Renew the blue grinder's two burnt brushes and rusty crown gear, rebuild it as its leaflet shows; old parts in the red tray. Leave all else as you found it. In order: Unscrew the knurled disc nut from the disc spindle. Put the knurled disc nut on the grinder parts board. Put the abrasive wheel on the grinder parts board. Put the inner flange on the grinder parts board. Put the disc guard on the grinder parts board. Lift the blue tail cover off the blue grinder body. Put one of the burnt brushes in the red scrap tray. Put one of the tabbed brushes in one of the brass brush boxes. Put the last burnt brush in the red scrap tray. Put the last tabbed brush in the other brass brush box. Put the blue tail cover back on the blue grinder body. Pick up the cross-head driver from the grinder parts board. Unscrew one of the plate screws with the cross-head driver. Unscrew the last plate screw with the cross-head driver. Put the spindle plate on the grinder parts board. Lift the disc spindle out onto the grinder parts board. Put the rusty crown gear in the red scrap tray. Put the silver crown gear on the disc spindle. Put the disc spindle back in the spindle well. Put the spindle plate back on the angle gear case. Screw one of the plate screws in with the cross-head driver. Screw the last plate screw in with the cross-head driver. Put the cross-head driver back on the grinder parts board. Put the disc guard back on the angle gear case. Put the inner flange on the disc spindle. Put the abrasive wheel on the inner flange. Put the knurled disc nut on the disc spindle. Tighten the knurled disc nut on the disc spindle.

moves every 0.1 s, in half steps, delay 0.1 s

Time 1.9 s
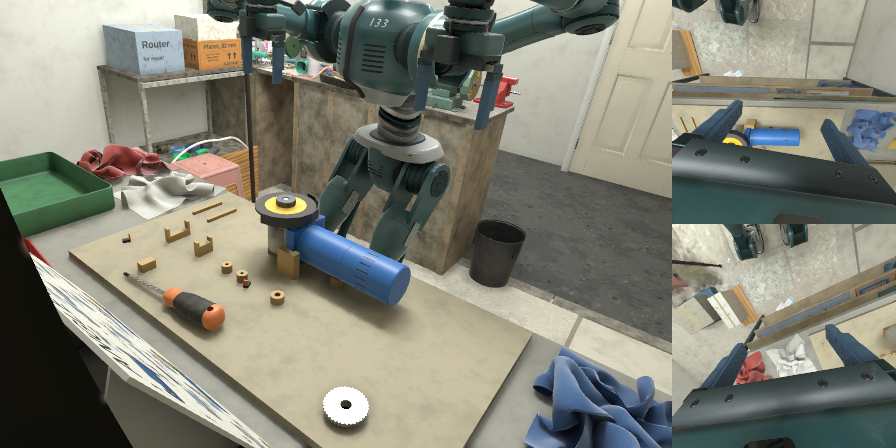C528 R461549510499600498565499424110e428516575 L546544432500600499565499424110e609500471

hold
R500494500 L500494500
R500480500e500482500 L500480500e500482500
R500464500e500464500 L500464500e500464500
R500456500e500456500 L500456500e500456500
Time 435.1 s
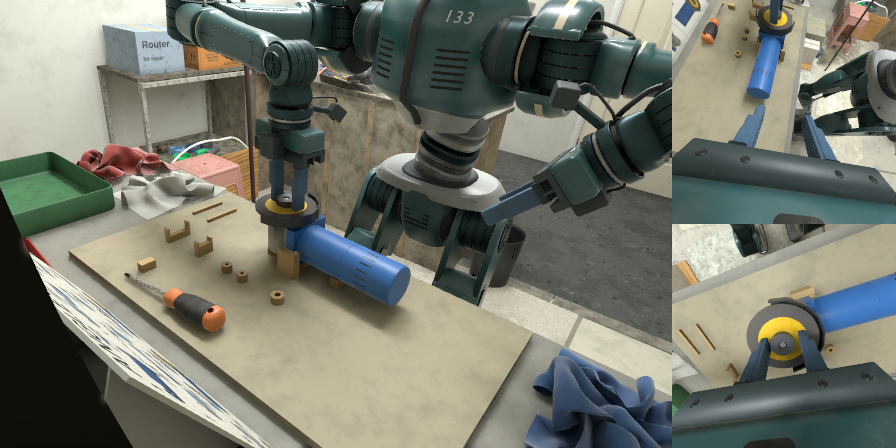C528 R484580419500600498586499448040e434517475 L553560383446571544563499578052e652519390

R500500500500392500500
R500500500500392500500
R500500498500392500500
R500500500500418500500e502496498
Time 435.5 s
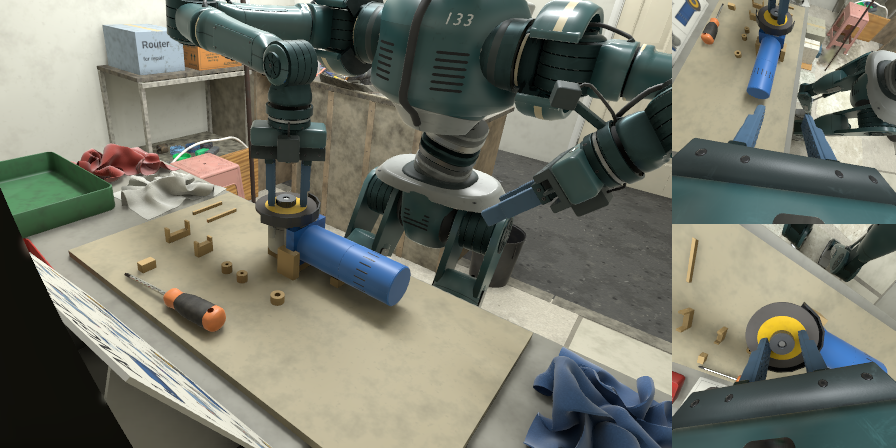C528 R484580419501600498596499527040e434518475 L553560383446571544563499578052e652520390

R500500500500460500500
hold
hold
R500500500500502500460
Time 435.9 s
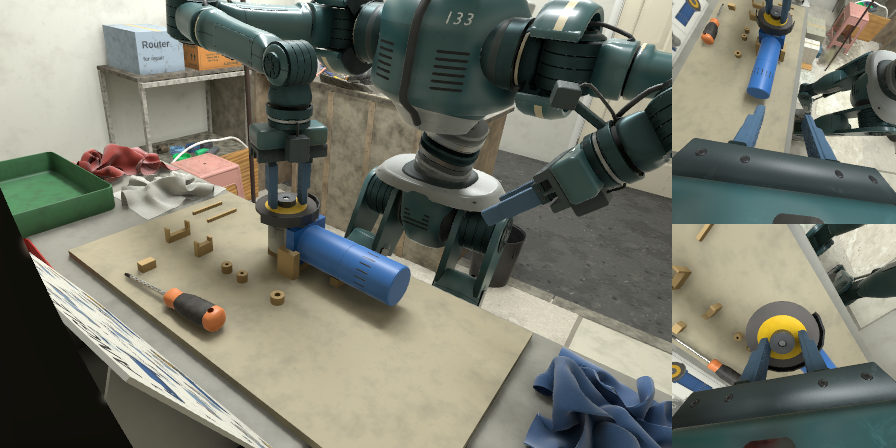C528 R484580419502600499590499544040e434517475 L553560383446571544563499578052e652520390

hold
hold
hold
R502500502500522500500
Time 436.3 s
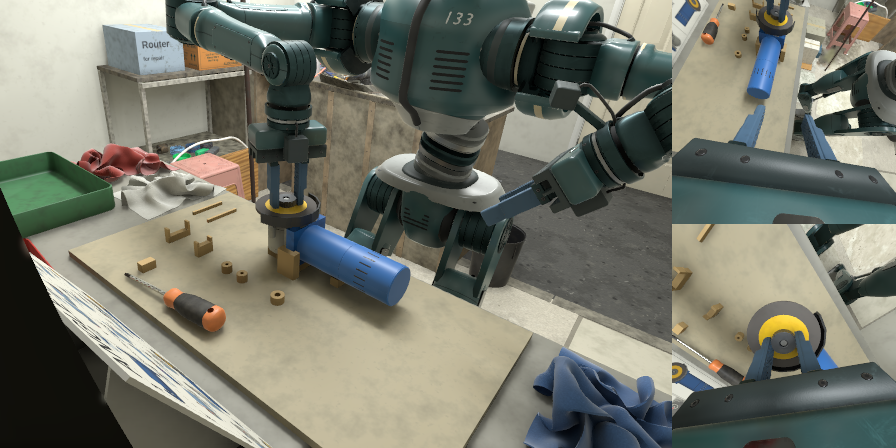C528 R484580419502600498590499543031e434517475 L553560383446571544563499578052e652520390

R502500502500564500500
R502500502500594500500
R502500502500602500500
R502500502500604500500e502496498
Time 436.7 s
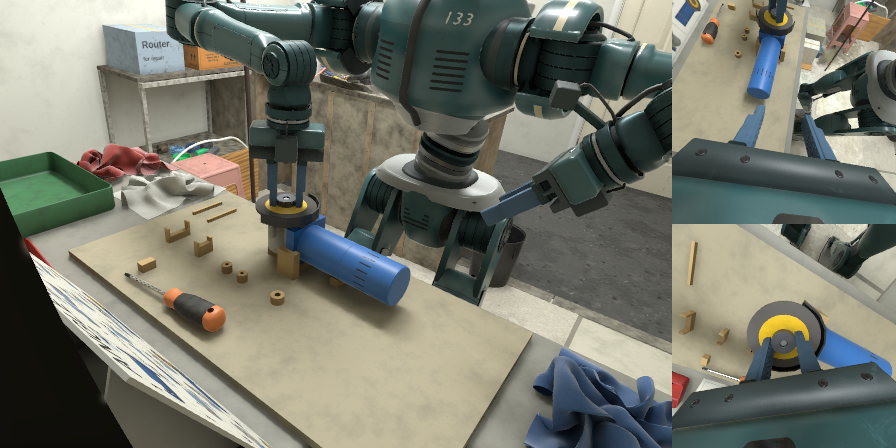C528 R483580419500600498599499485031e434518475 L553560383446571544563499578052e652520390

R504500501500604500500
R504500501500604500500
R504500501500604498500
R506500501500604498500e502498498
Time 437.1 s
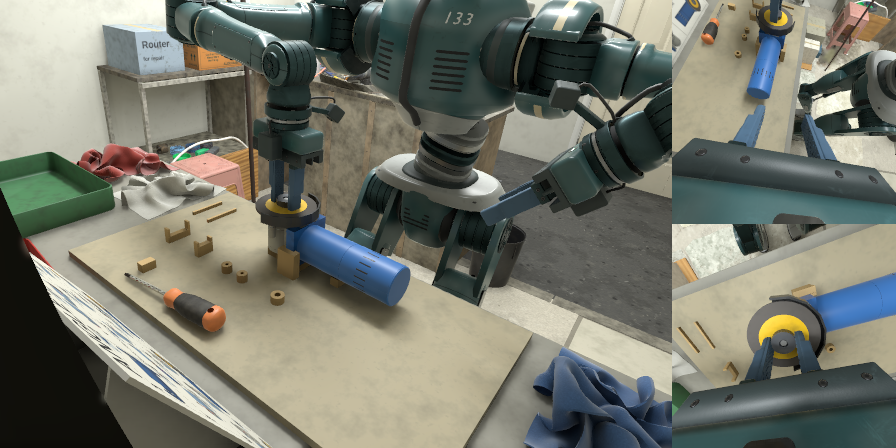C528 R483580418498600498560499420031e434517475 L553560383446571544563499578052e652520390

R506500499502604498500
R506500499500604498500
R506500499500604498500
R506500499500604498500e502496498
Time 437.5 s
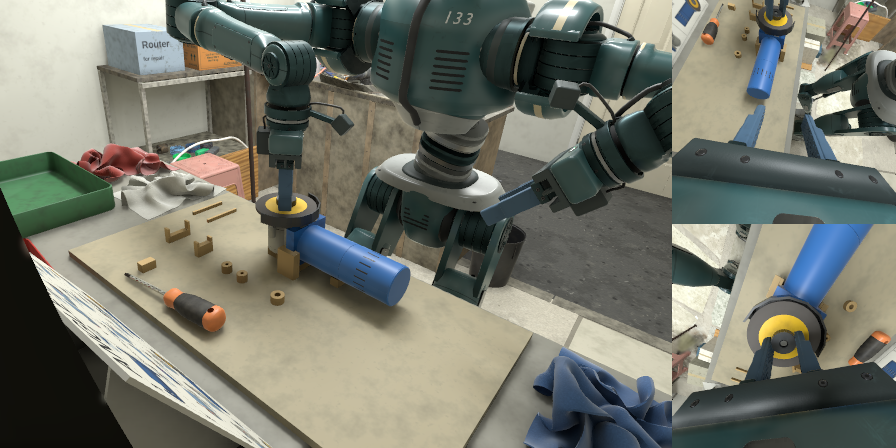C528 R482580418498600500486500401031e434517475 L553560383446571544563499578052e652520390

R508500499500604500500
R508500497500604500500
R508500497498606498500
R506500497498606498500
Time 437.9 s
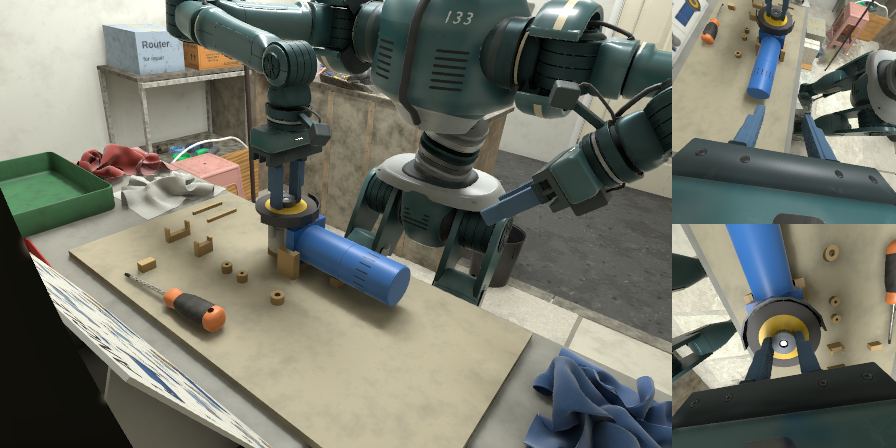C528 R482580419498600502421499439031e434517475 L553560383446571544563499578052e652520390

R505500495498604498500e500498500
R505500495498604498500
R503500495498606500500
R503500495498606500500
